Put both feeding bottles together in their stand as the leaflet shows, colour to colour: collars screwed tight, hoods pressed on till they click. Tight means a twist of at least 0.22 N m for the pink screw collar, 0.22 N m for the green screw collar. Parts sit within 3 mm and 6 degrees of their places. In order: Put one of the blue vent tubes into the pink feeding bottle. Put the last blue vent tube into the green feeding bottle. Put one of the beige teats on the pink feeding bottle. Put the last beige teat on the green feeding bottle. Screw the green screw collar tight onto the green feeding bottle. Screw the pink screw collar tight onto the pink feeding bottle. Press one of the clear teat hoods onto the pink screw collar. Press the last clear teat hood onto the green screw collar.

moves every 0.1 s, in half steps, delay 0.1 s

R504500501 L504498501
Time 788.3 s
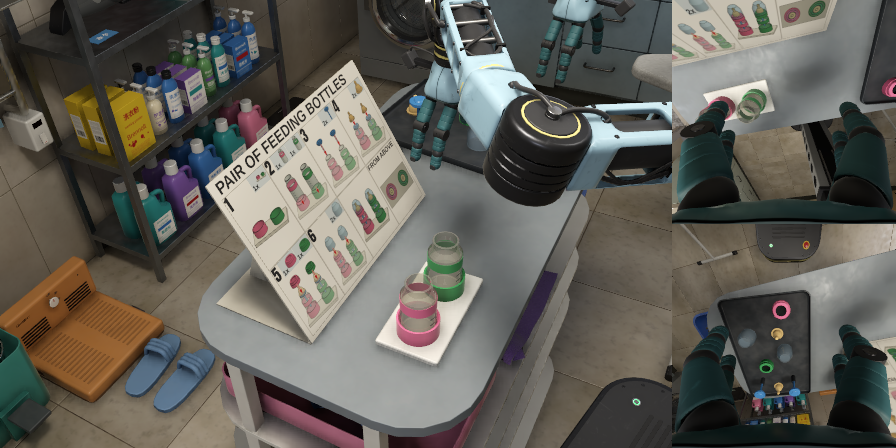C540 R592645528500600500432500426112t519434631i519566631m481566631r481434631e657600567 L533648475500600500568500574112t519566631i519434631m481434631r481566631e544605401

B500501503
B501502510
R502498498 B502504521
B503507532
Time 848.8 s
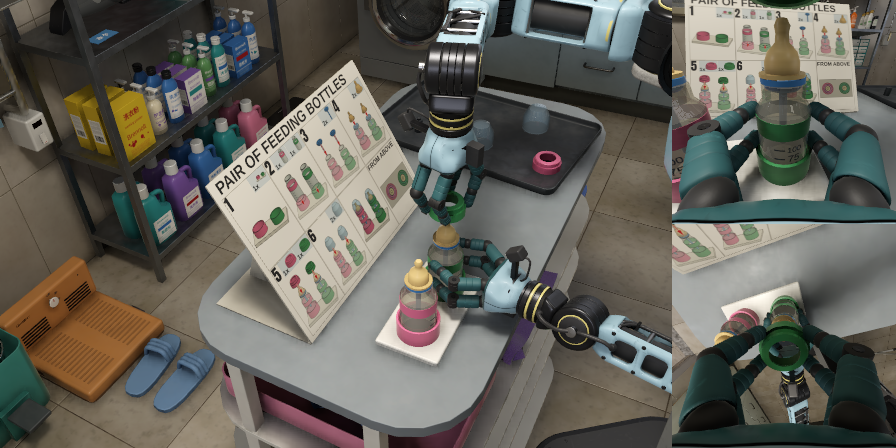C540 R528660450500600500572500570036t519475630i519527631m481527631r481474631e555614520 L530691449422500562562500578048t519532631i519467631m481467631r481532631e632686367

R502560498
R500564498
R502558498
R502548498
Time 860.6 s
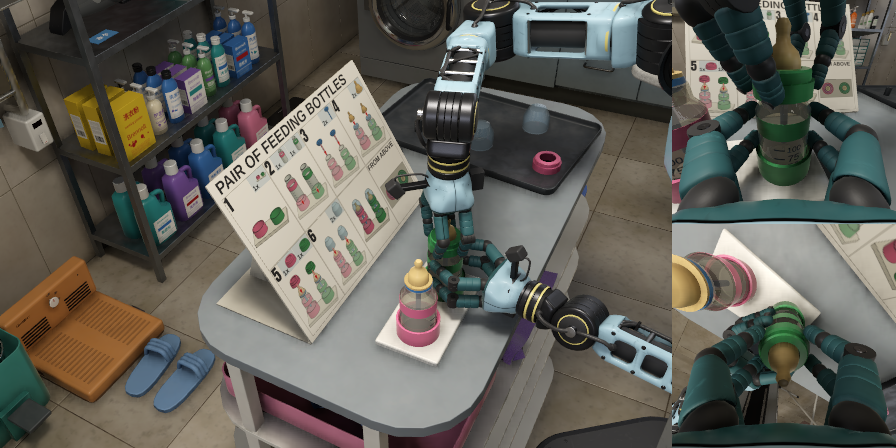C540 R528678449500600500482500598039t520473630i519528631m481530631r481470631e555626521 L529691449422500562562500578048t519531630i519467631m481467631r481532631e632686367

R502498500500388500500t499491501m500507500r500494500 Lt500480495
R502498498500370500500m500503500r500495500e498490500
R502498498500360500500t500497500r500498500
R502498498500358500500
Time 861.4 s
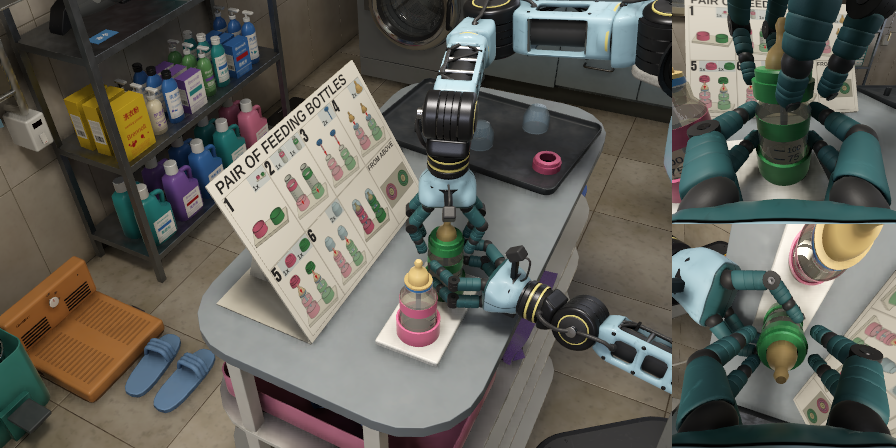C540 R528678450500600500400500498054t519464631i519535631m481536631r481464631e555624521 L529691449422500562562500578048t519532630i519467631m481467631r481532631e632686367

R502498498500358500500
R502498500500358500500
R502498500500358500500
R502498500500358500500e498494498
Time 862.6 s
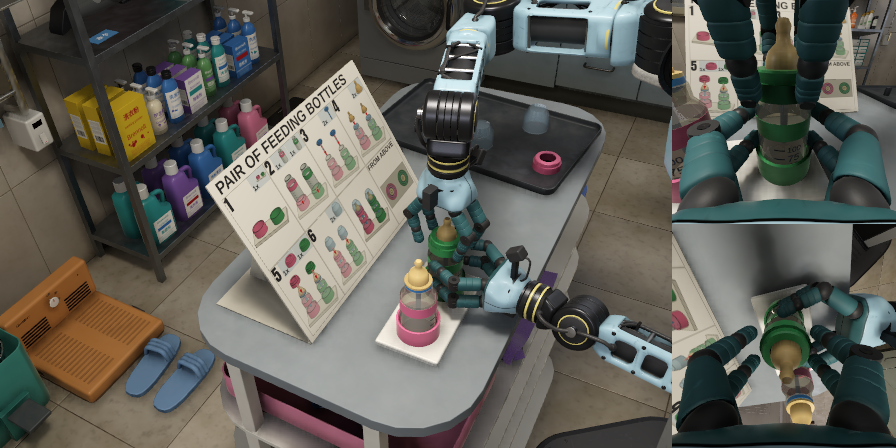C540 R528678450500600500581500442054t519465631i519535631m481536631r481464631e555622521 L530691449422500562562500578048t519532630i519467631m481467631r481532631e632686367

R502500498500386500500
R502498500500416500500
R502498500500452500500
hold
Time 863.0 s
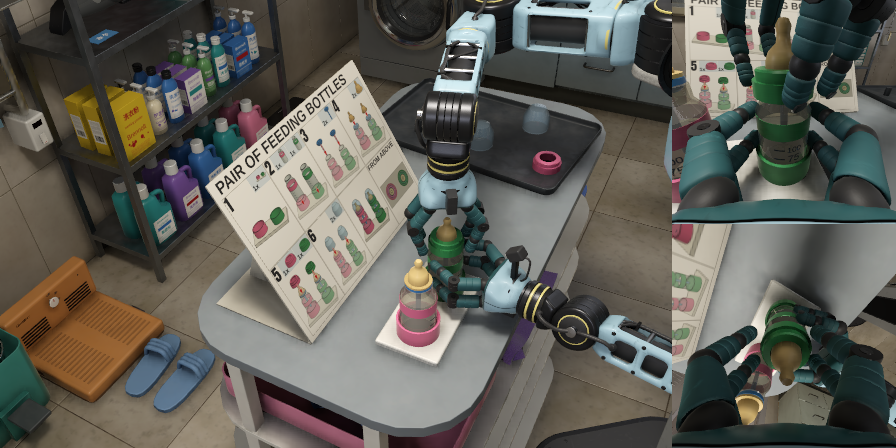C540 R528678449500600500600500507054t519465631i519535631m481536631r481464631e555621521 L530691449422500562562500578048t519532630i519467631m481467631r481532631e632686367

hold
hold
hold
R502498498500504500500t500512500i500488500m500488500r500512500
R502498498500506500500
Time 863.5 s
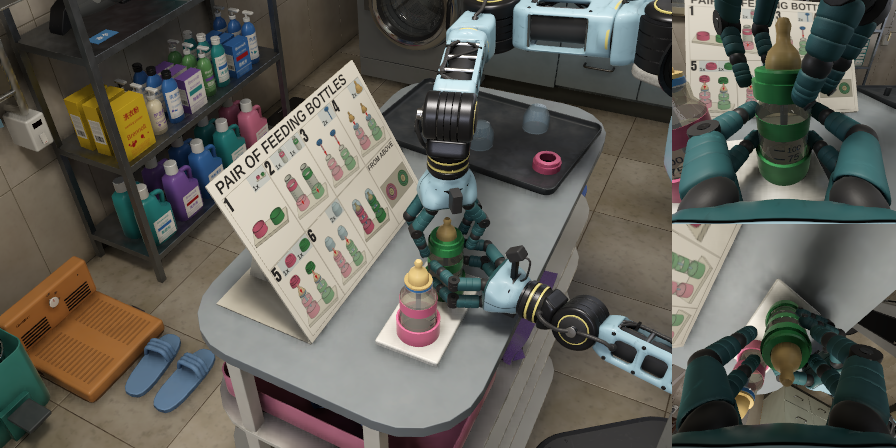C540 R528678450500600500599500516054t519465631i519535631m481536631r481464631e555621521 L530691449422500562562500578048t519532630i519467631m481467631r481532631e632686367

R502498498500510500500t500512500i500488500m500488500r500512500
R502500498500518502500t500501500i500498500m500498500r500502500
R502500498500540502500t500508497i500486496m500486496r500512496
R502500498500564500500t500516494i500473490m500473491r500524491
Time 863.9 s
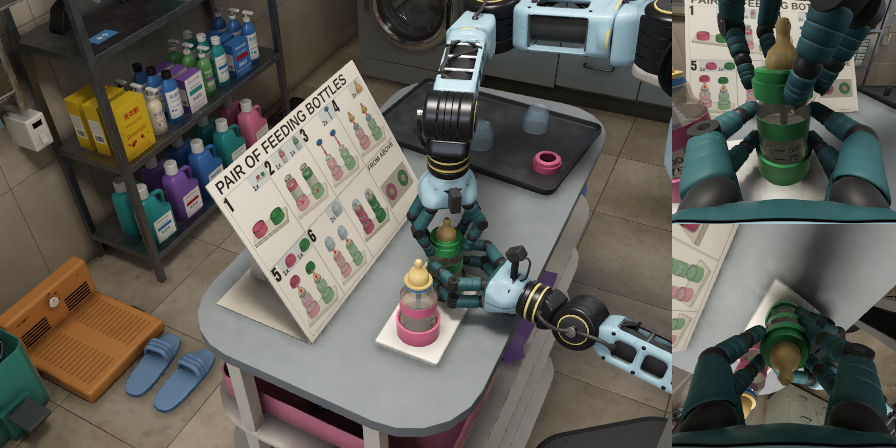C540 R528678450500600500599500510039t519474632i519529632m481531632r481472632e555621521 L529691449422500562562500578048t519531630i519467631m481467631r481532631e632686367

R502500498500592500500t500521492i500466486m500465486r500532487
R500500498500614500500m500467487e498498498
R500500498500626500500
R500500498500632500500i500468487
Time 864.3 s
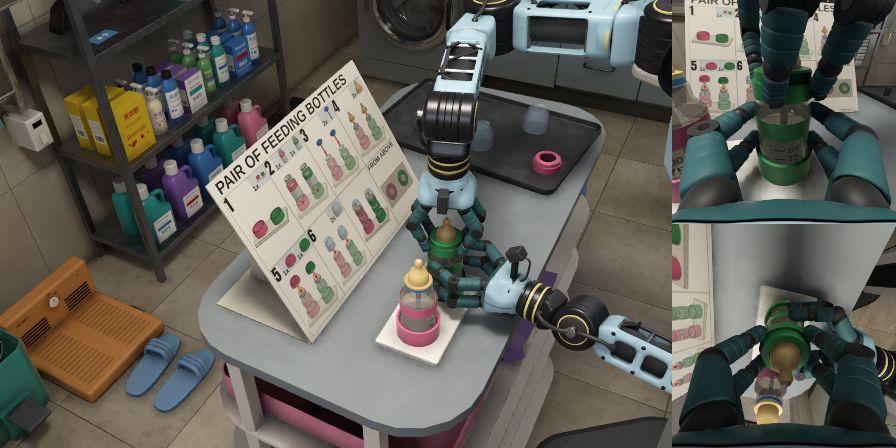C540 R528678450500600500593500464035t519476630i519527631m481528631r481474631e555622521 L529691449422500562562500578048t519531630i519467631m481467631r481532631e632686367

R500500498500634500500
R500502498500634500500
R500502498500634500500
R500502498500632500500e500502500
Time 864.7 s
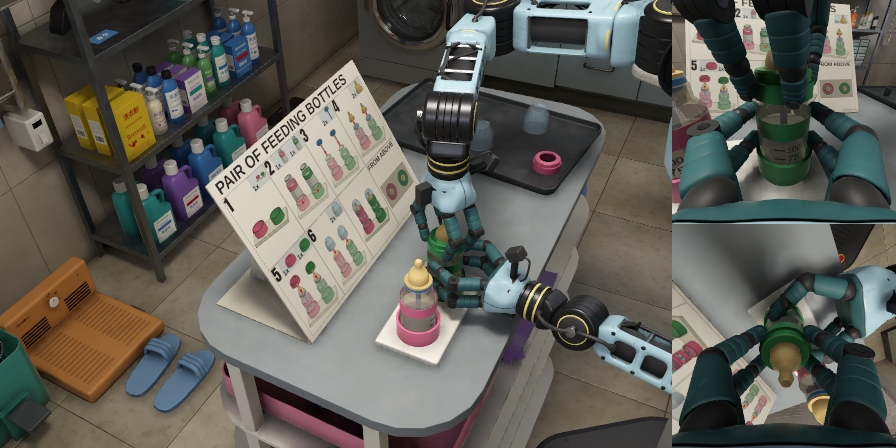C540 R528678450501600500542500409035t519476630i519527631m481528631r481474631e555623521 L529691449422500562562500578048t519531630i519467631m481467631r481532631e632686367

R500502498500632500500
R500502498500632500500
R500502498500634500500
R500502498500632500500
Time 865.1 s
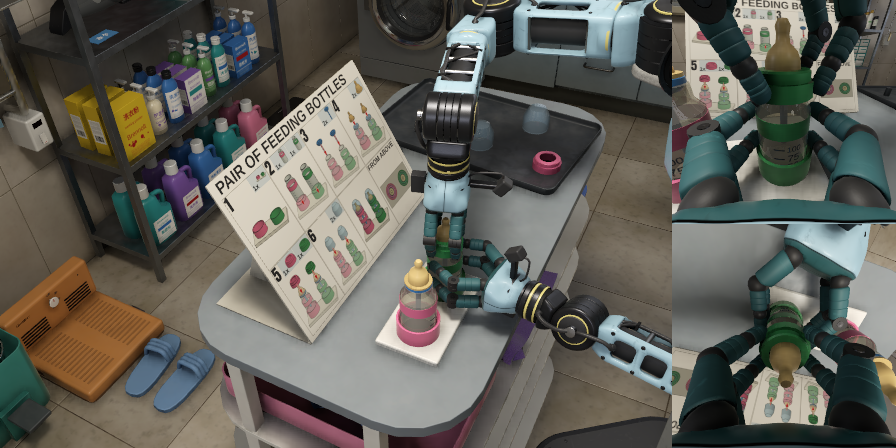C540 R528678450501600500466500406035t519476630i519527631m481528631r481474631e555623521 L529691449422500562562500578048t519531630i519467631m481467631r481532631e632686367

R500502500500616500500e500498500
R500502500500596502500
R500502500500570502500
R500502500500550500500
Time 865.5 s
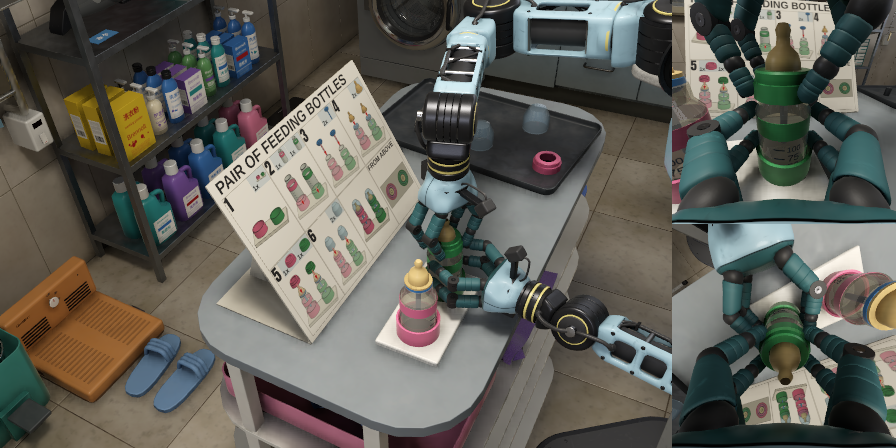C540 R528678450501600500414501449035t519475630i519527631m481528631r481474631e555624521 L529691449422501562562500578048t519531630i519467631m481467631r481532631e632686366

R500502500500538500500
R498502500500532500500
R500500500500530502500
R500500500500530502500
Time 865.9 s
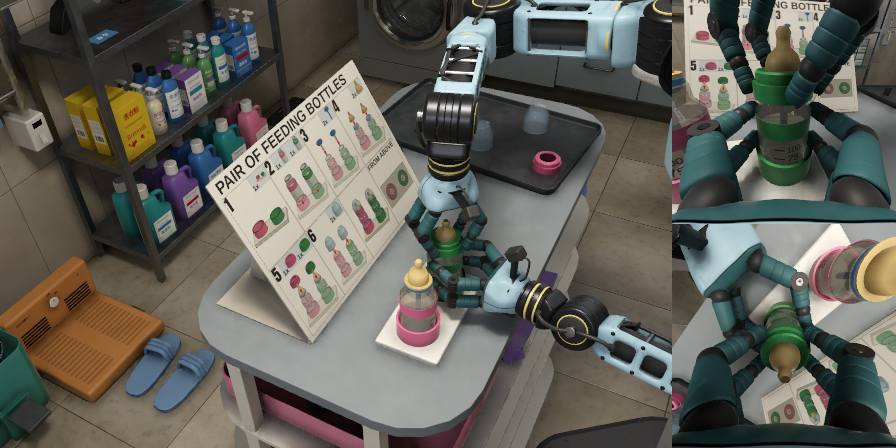C540 R528678449501600500404501474035t519475630i519527631m481528631r481474631e555624521 L529691449422501562562500578048t519531630i519467631m481467631r481532631e632686366

R500502500500530500500
R500502500500530500500
R500500500500530500500
R500500500500530502500
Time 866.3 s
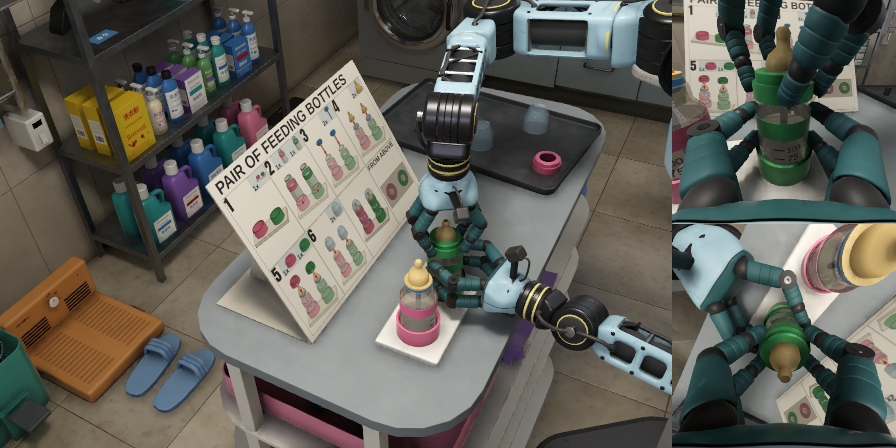C540 R528678449501600500400501490035t519475630i519527631m481528631r481474631e555624521 L529691449422501562562500578048t519531630i519467631m481467631r481532631e632686366

R500500500500530502500
R500500500500530502500
R500500500500524500500
R500500500500518500500
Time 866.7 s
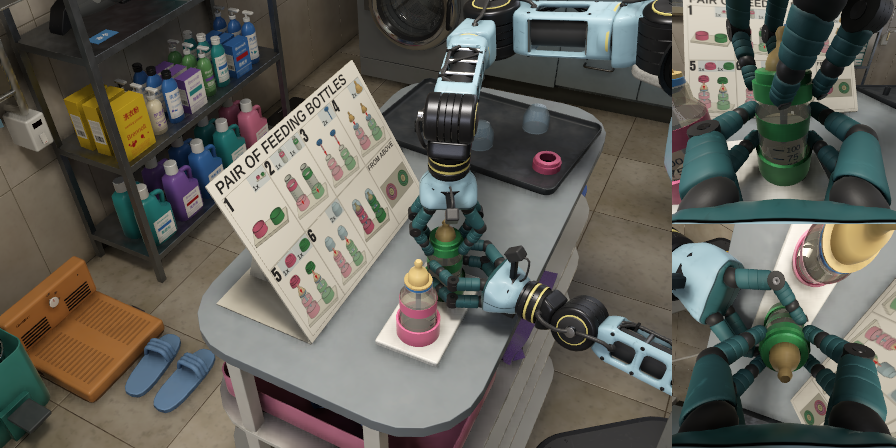C540 R528678449500600500400500507035t519475630i519527631m481528631r481474631e555625521 L529691449422501563563500578048t519531630i519467631m481467631r481532631e632686366

R502498498500500500500 L502498498500500500500
hold
hold
hold
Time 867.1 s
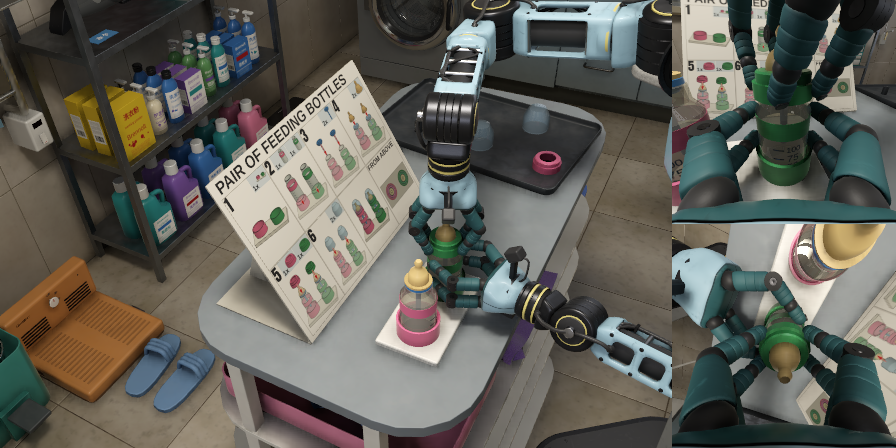C540 R528678449501600500401501510035t519475630i519527631m481528631r481474631e555625521 L529691449423501564564500577048t519531630i519467631m481467631r481532631e631686365

hold
Rt499517495i501471489m501471489r501528489 Lt500482496i501530490m501530490r501473492
Rt500508498i500486496m500486496r500513496 Lt500492499i500514497m500514497r500487498
R502496500t500499500i500501500m500501500r500499500 Lt500501500i500499500m500499500r500501500
R502492500t500498500i500503500m500503500r500498500 L505500497t500503500i500498500m500498500r500503500
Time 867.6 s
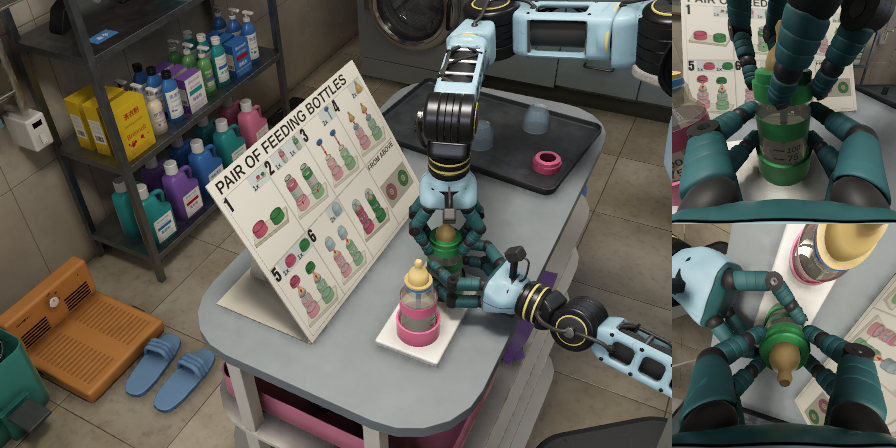C540 R528678449501600500400501510036t519475630i519527631m481528631r481473631e555625521 L529691449423501563563500577049t519532631i519466631m481467631r481532631e631686365

R502478500t500496500i500504500m500504500r500496500 L518500487500502500500t500504500i500496500m500496500r500504500
R502462498t500489500i500510500m500510500r500490500 L535500471500508500500t500511500i500490500m500490500r500511500
R502438498t499488500i500510500m500510500r500489500 L555498452500514500500i500490500
R503420496t499493500i500506500m500505500r500493500 L563498436502518500500i500494500m500494500r500507500
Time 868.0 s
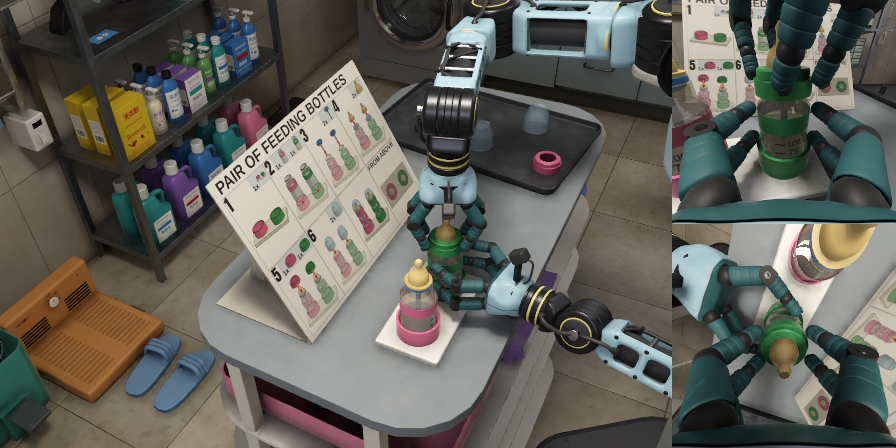C540 R528676450500600500401500510047t519469630i519532631m481533631r481468631e555624521 L532691447423501564564500577060t519538631i519461631m481462631r481537631e632685362

R503410496 L554496420502520502500t500502500
R502412498m500499500 L535496409502522502500
R502426500t500500501 L510494400500522502500
R502442500 L491494395500522500500
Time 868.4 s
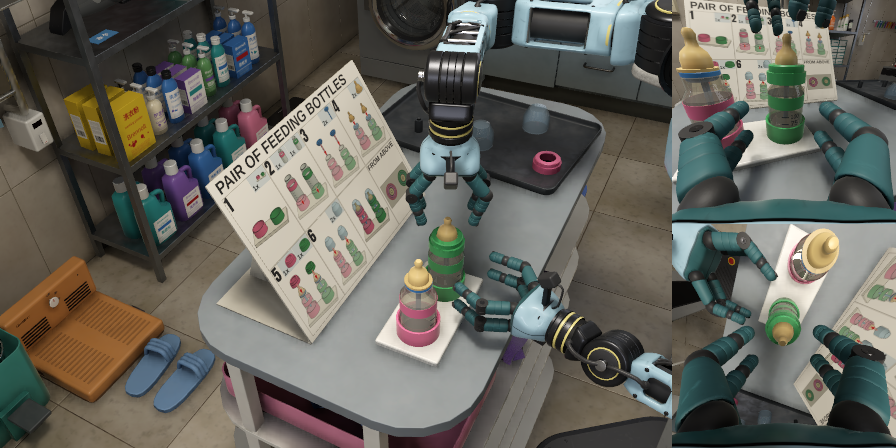C540 R529662449500600500401500510060t518462630i519538631m481539631r481462631e554619520 L541690435431501572572500569072t519544631i519456631m481456631r481544631e634680343

R502464500 L479494393500520500500
L475494394500516500500
L476494399
L479492405e497456455
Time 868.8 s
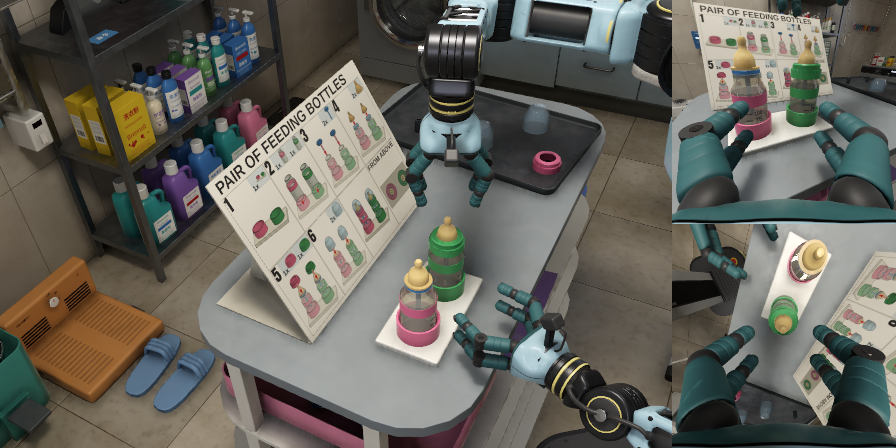C540 R528654449500600500401500510060t518462631i519538631m481538631r481462631e554616519 L538690418440501580580500560072t519544631i519456631m481456631r481544631e627669325

L483494420e503470470
L487496441e503478480
L494496464
L497498483
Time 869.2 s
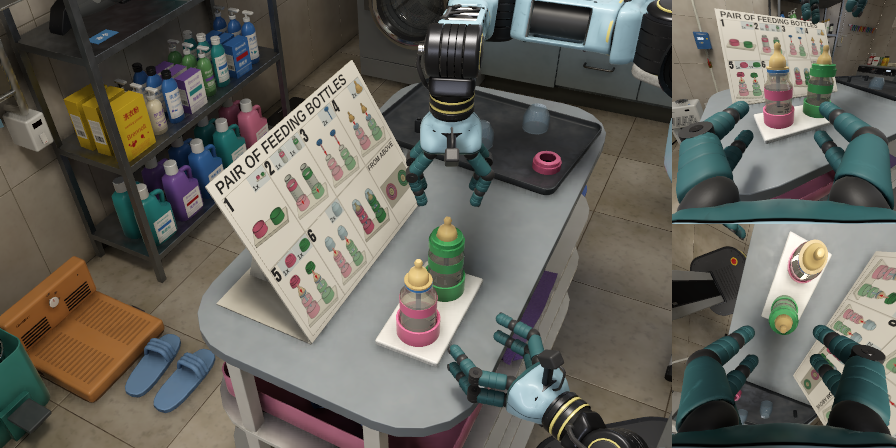C540 R529654449501600500401501510060t518462631i519538631m481538631r481462631e554616519 L535689404441501581581500559072t519544631i519456631m481456631r481544631e627662318

hold
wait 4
L502498502
R502500502 L503498505
hold
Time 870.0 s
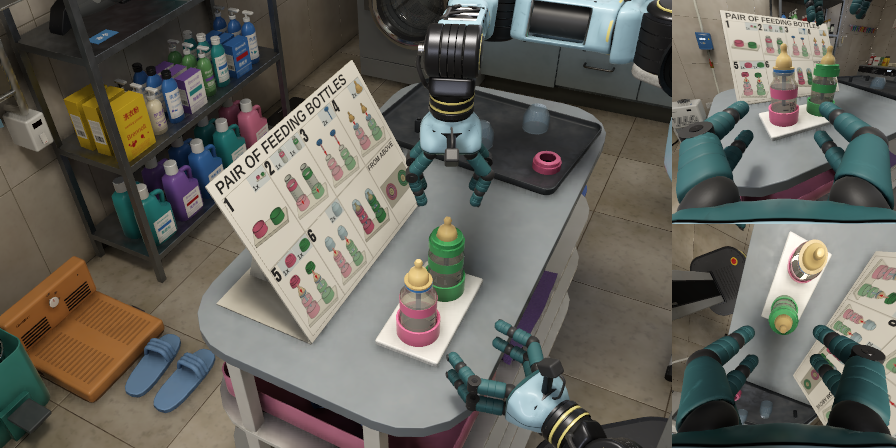C540 R528654449501600500401501510060t518462631i519538631m481538631r481462631e554616519 L534689402441501581581500559072t519544631i519456631m481456631r481544631e627661317

hold
L502500500
hold
hold
B499501499
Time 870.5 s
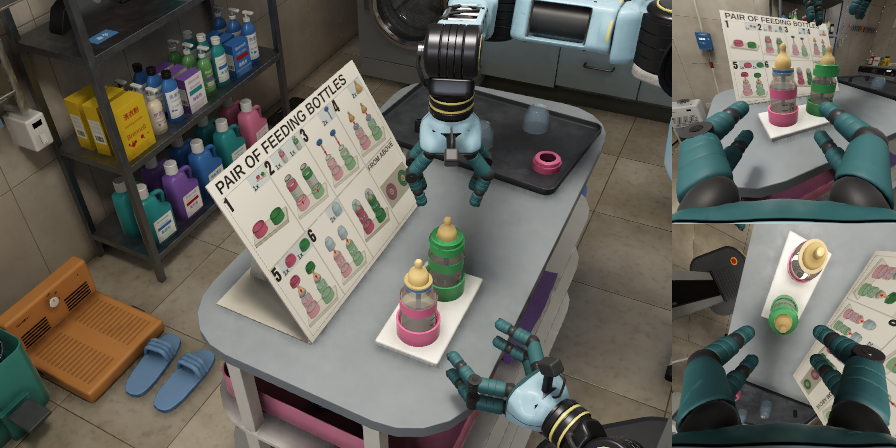C540 R528654449501600500401501510060t518462631i519538631m481538631r481462631e554616519 L534689402441501581581500559072t519544631i519456631m481456631r481544631e627661318

B495509494
B489521484
B484532476
B482534475
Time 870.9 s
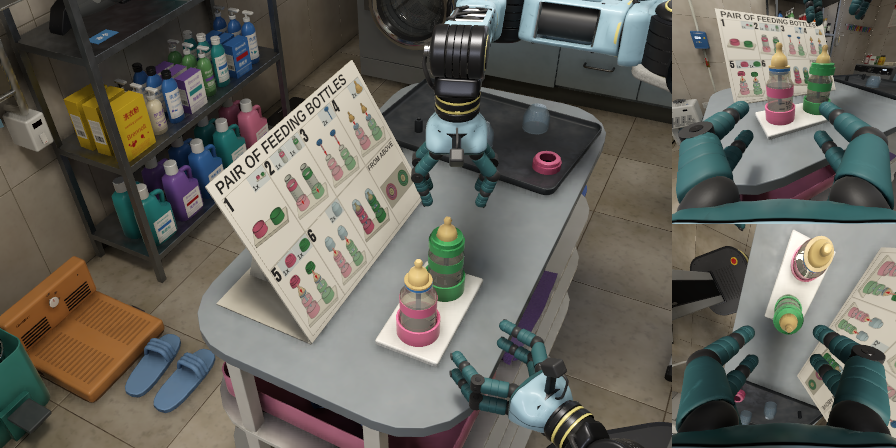C540 R532655449501600499401501514060t518462631i519538631m481538631r481462631e559616518 L537689401444501583583500556072t519544631i519456631m481456631r481544631e627661314

B486526482
B494511492
hold
hold
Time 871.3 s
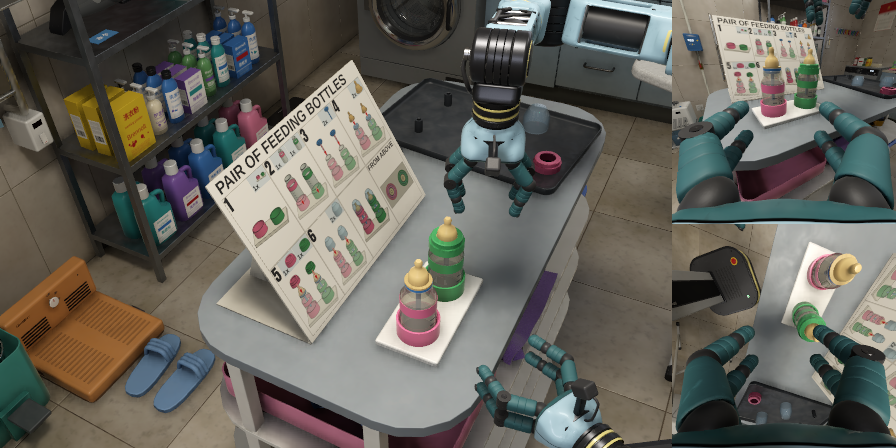C540 R541653443500600501402500518060t518462631i519538631m481538631r481462631e570616512 L543689395447500585585500553072t519544631i519456631m481456631r481544631e628661306

R499502508 L499500506500500500500
hold
hold
L505498497
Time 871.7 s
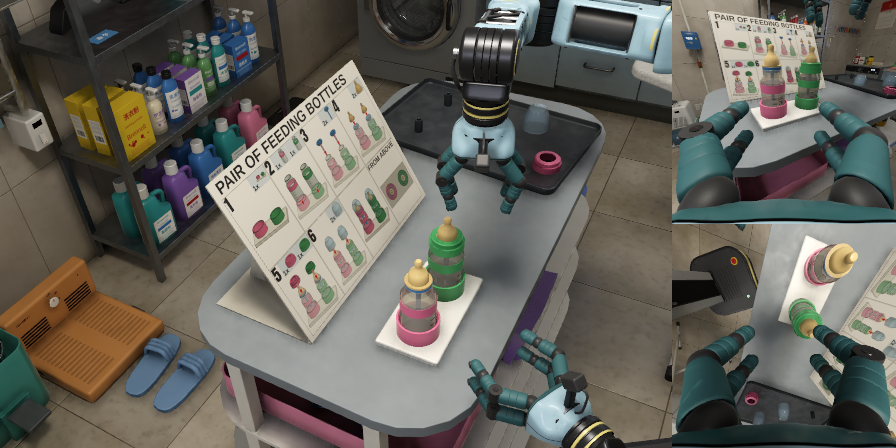C540 R540654445501600500402501518060t518462631i519538631m481538631r481462631e570616513 L542689397447500585585500553072t519544631i519456631m481456631r481544631e628661306

hold
hold
hold
hold
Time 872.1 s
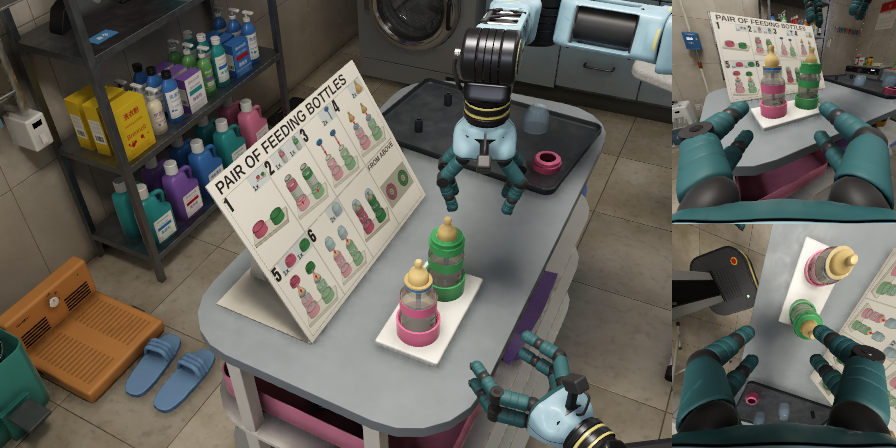C540 R539654445501600500402501518060t518462631i519538631m481538631r481462631e570616513 L542689397447500585585500553072t519544631i519456631m481456631r481544631e628662306

hold
hold
R510476514500496500500i500499500r500501500 L494500513500492500500
R519456532500488500500t500506499i500491499m500490499r500510499e518474525 L483502528500484500500
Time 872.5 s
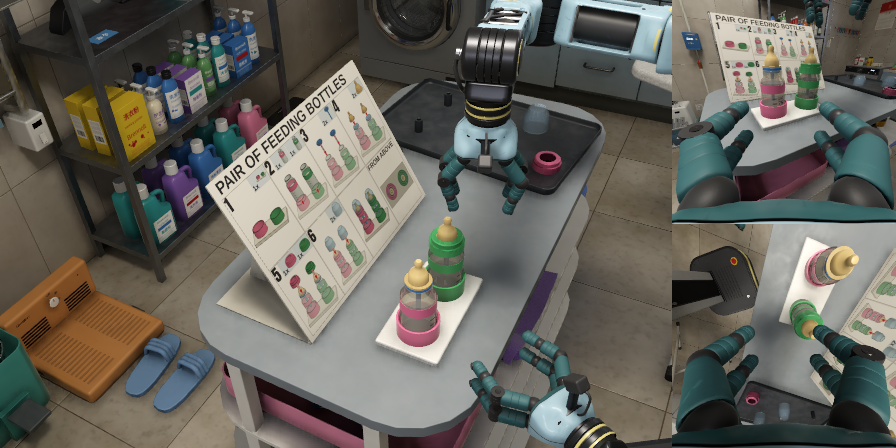C540 R540654445501600500402501518060t518462631i519538631m481538631r481462631e570616513 L542689397447500585585500553072t519544631i519456631m481456631r481544631e628662306

R538466565500476500500t500504500i500497500m500496500r500504500e543472556 L474504544500474500500
R555496596500466500500t500508499i500488499m500488499r500512499 L468504556500468500500
R568530617500460500500t500499500i500501500m500501500r500498500 L464504561500466500500
R571548623500458500500t500498500 L462506561500470500500
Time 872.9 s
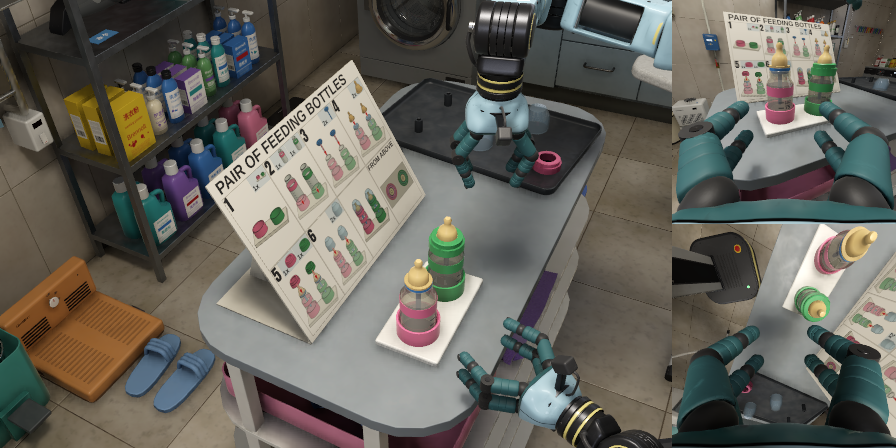C540 R546650456500600500400500504046t518468631i519530631m481530630r481470631e576613521 L537690404436500577577500564072t519544631i519456631m481456631r481544631e630669313

R571560621500456498500 L465506553500480500500
R571564619502456498500 L471506542
R572564617502456498500 L482502525
R574562618502456498500
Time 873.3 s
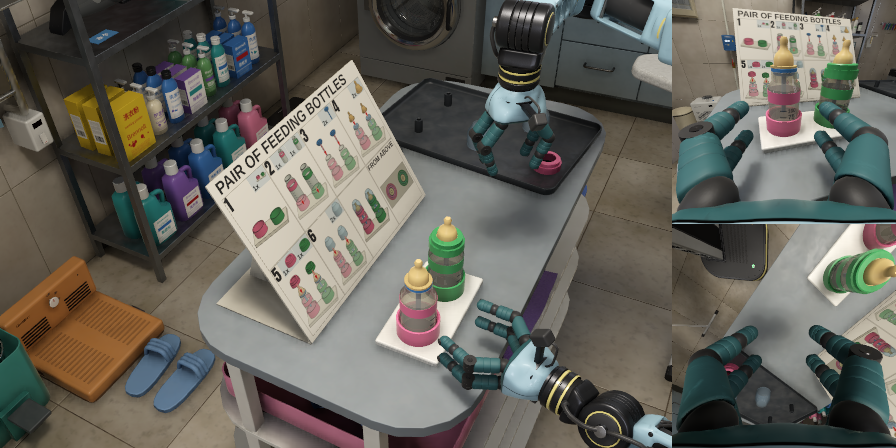C540 R557660476499600499402499479052t518465631i519534631m481534631r481466631e598617537 L531691413428500569569500572072t519544631i519456631m481456631r481544631e630678326

R573562620502456498500
R573562620502456498500
R571562619502456498500
R572562617502456498500
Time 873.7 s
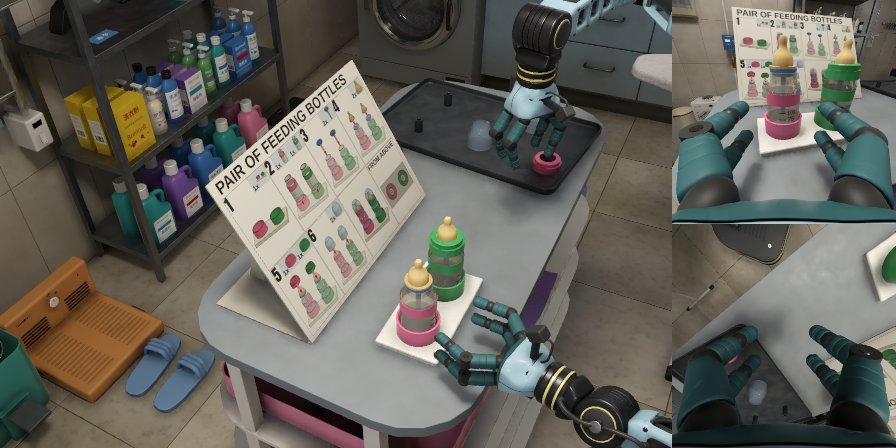C540 R569671496500600499411499454052t518465631i519534631m481534631r481465631e626615544 L530691414428500569569500572072t519544631i519456631m481456631r481544631e629679328

R572562617502456498500
R570562617502456500500
R568558615502458500500e597476463
R565554608502460500500
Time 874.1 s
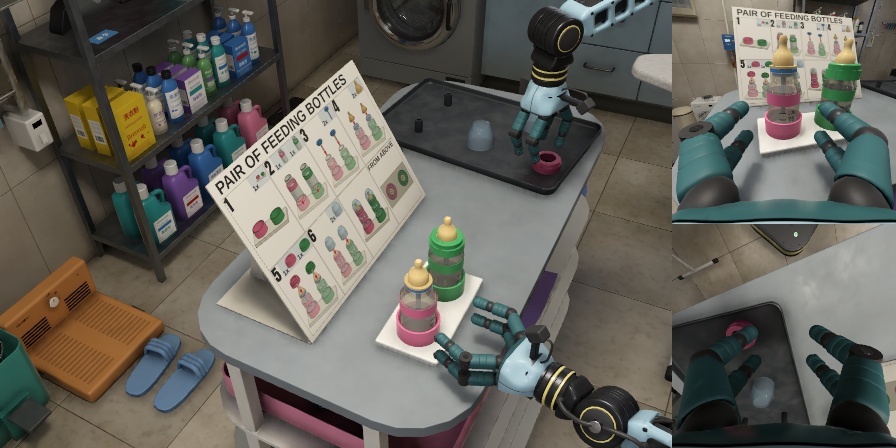C540 R581682516500600499426499433052t518465631i519534631m481534631r481465631e650610540 L530691414428500569569500572072t519544631i519456631m481456631r481544631e629679328

R556546590502468500500 L502500498
R543536570502474500500
R527522543
hold
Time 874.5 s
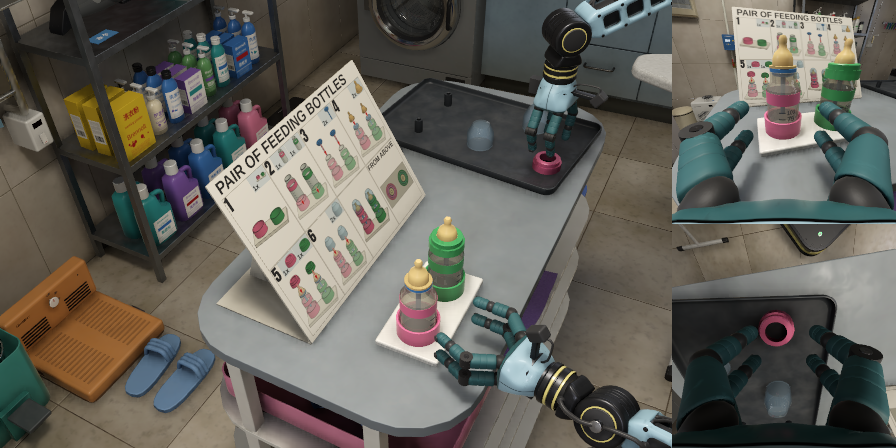C540 R590690531500600499439499420053t518465631i519534631m481534631r481465631e660607535 L530691414428500569569500572072t519544631i519456631m481456631r481544631e629679328

hold
hold
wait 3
R499498496 L501500496
hold
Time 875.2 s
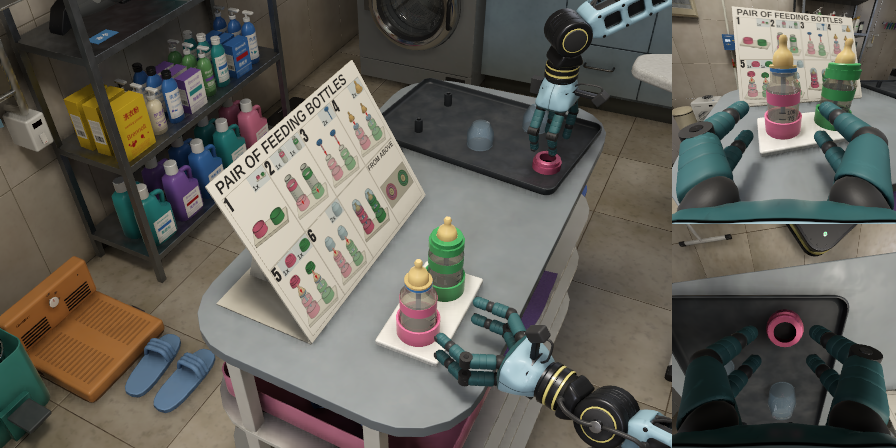C540 R591691533500600500441500420053t518465631i519534631m481534631r481465631e661606534 L530691414428500569569500572072t519544631i519456631m481456631r481544631e629679328

hold
R501498496
L503498496
hold
hold
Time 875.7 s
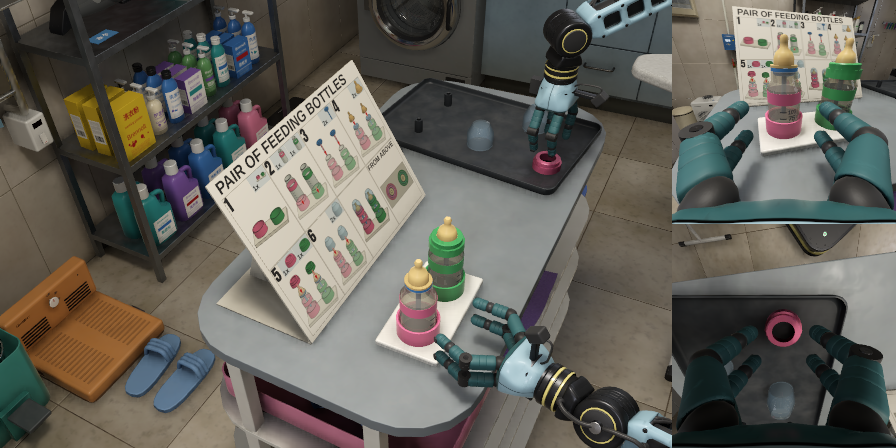C540 R590691533500600500441500420053t518465631i519534631m481534631r481465631e661606534 L530691413428500569569500572072t519544631i519456631m481456631r481544631e629679328

R502522498 L486498514
R504546499 L466498531
R504560499e480512513 L447498550500498500500
R502558500 L438500559
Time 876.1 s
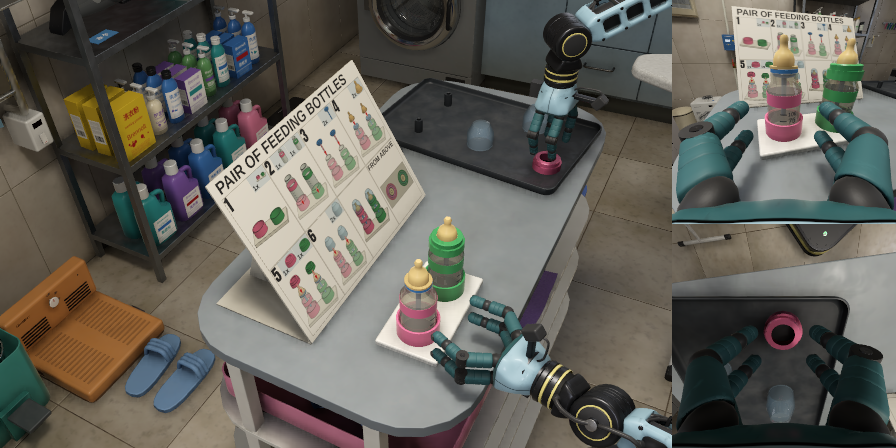C540 R590694532500600500441500419053t518465631i519534631m481534631r481465631e660607535 L528691415428500569569500572072t519544631i519456631m481456631r481544631e627679330

R502544500 L442500555
R502528498 L454498543498500500500
R503514496502500500500 L474498524
R503504496
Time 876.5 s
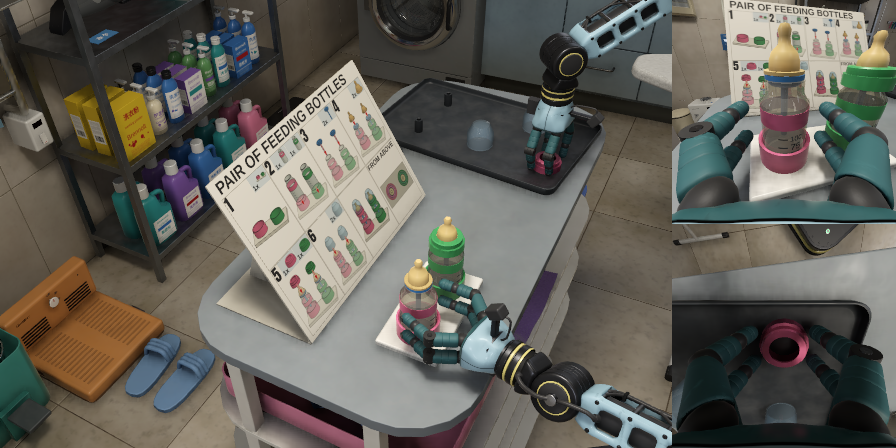C540 R590702533500600500441500420053t518465631i519534631m481534631r481465631e656608537 L518691425427499568568500573072t519544631i519456631m481456631r481544631e617680339

hold
L502500500
hold
hold
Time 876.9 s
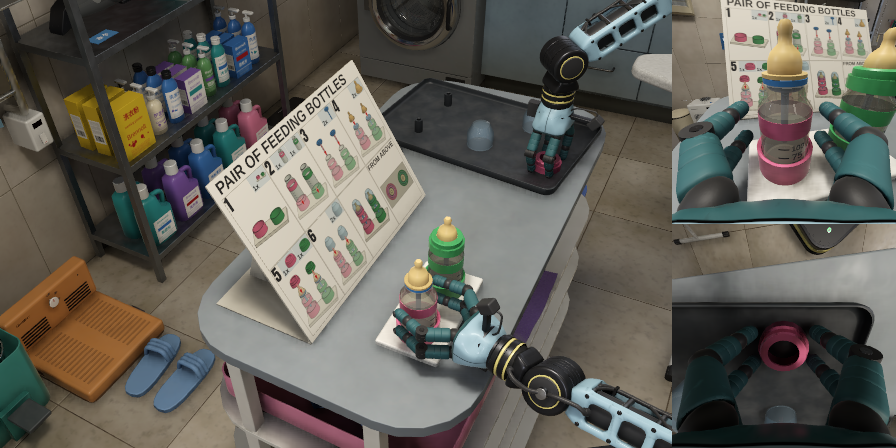C540 R591703533500600500441500420053t518465631i519534631m481534631r481465631e656608537 L517691426427500569569500573072t519544631i519456631m481456631r481544631e615680340

Rt500512500i500488500m500488500r500512500 Lt500487500i500512500m500512500r500488500
hold
Rt500512500i500488500m500488500r500512500 Lt500488500i500512500m500511500r500488500
Rt500504499i500495499m500495499r500504499 Lt500495500i500505500m500505500r500495500
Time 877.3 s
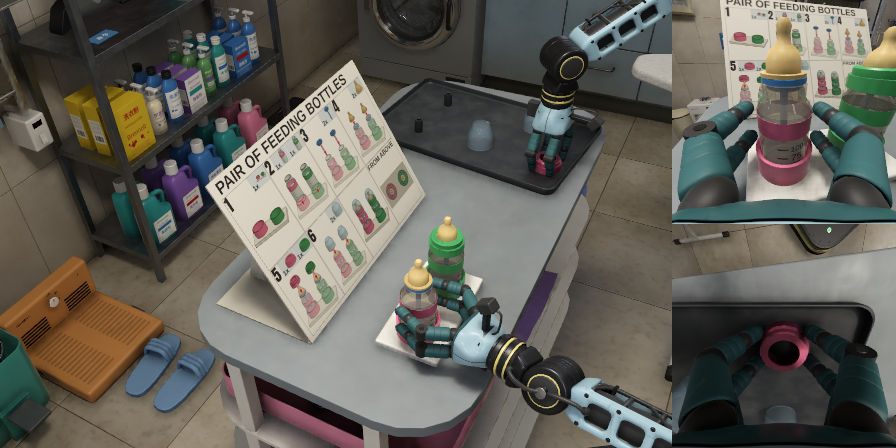C540 R590703533500600500441500420040t518472631i519528631m481528631r481471631e656608537 L517691426427500569569500573055t519535631i519463631m481463631r481536631e615680340

Rt500512496i500482494m500482494r500517495 Li500506499m500505499r500495499
Rt500519492i500470488m500470488r500529489 Lt500489498i500519496m500519496r500482496
Rt500522492i500467486m500467486r500532487 Lt500480495i500531491m500531491r500470491
Ri500468487m500468487 Lt500477494i500534489m500534489r500467489
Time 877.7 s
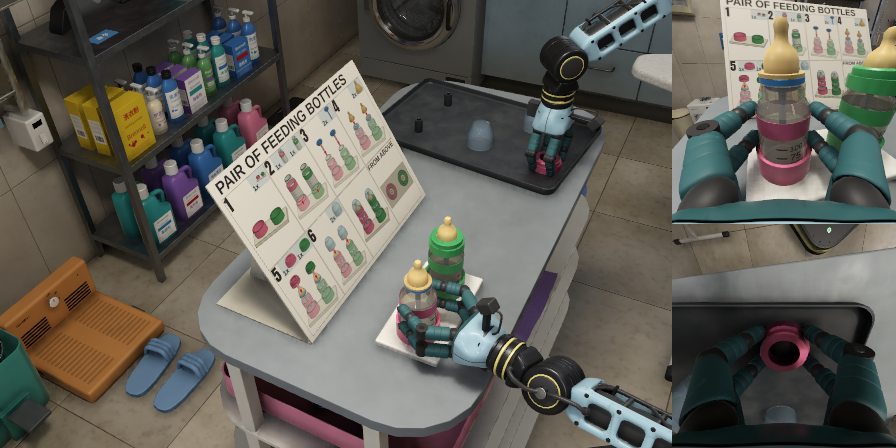C540 R590703533500600500441500420037t519474631i519527631m481527631r481473631e656608537 L517691426427500569569500573050t519532631i519466631m481466631r481533631e615680340

Rt499520493 Lt500478494
hold
Li500534489
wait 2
R501468496500498500500
R494440487500492500500
